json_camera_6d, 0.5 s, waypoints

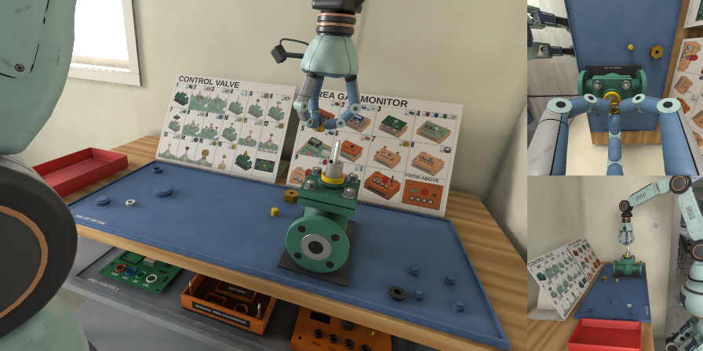R 101 -88 529, -8 91 42, 77 -21 60, 14, tips 0 -16 132, 13 7 133, -13 7 133. Base. Camera 1238, 6 -91 -41
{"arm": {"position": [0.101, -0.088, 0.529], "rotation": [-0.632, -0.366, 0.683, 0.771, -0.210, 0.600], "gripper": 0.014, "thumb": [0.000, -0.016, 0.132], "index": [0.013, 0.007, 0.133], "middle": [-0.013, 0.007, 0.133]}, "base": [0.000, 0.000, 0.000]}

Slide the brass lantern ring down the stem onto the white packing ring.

{"arm": {"position": [0.137, -0.094, 0.504], "rotation": [-0.632, -0.359, 0.687, 0.772, -0.214, 0.599], "gripper": 0.000, "thumb": [0.000, -0.012, 0.130], "index": [0.007, 0.004, 0.129], "middle": [-0.007, 0.003, 0.129]}, "base": [-0.001, 0.000, 0.000]}
